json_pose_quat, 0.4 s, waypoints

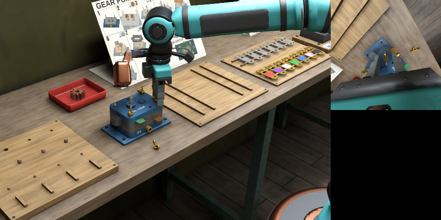R 653 -209 95, 0 0 -100, -2 100 0, 34. Camera 937 951 795, -22 -82 -53, -97 24 3
{"arm": {"position": [0.653, -0.209, 0.095], "rotation": [0.001, 0.011, -1.000, -0.002], "gripper": 0.034}}

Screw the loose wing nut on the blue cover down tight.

{"arm": {"position": [0.653, -0.209, 0.094], "rotation": [0.001, 0.010, -1.000, -0.001], "gripper": 0.000}}
